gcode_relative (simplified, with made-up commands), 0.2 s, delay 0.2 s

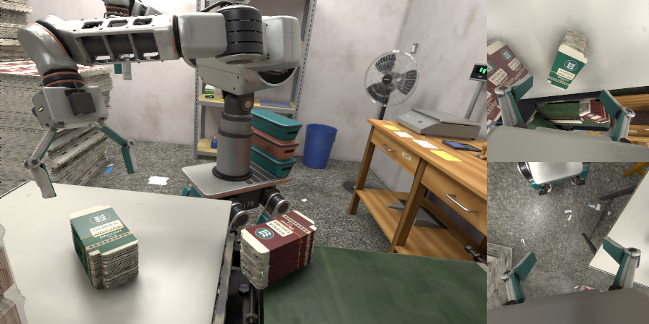R 495 2 286, 0 0 -100, 0 100 0, 144. L 642 502 150, -13 42 -90, -92 -39 -4, 144. Camera 673 1030 413, -52 -76 -38, -84 53 9

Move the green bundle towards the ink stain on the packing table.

T1 G91 G1 X0.0 Y0.0 Z0.0 A0.0 B0.0 C0.0 S144.0
T2 G91 G1 X0.5 Y2.1 Z-7.5 A0.8 B0.6 C-2.1 S144.0
